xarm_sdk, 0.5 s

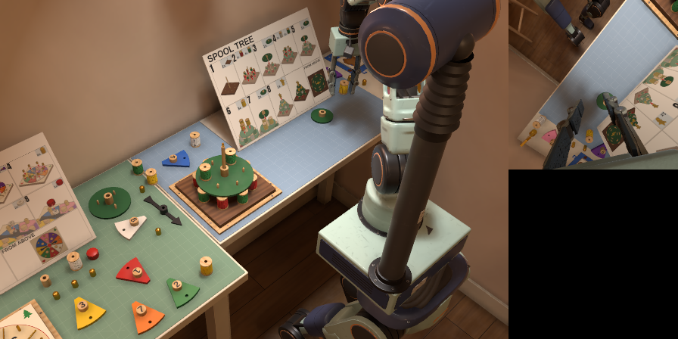R 436 -277 163, -1 1 -100, 55 83 1, 46. Base. Camera -401 780 1125, 54 -46 -70, -65 -76 0
arm.set_servo_cartesian([435.7, -277.0, 162.9, 179.7, -0.7, 146.5])
arm.set_gripper_position(284)
base.move(0.0, 0.0, 0.0)

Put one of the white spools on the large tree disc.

arm.set_servo_cartesian([399.7, -415.4, 136.6, 180.0, -0.5, 137.1])
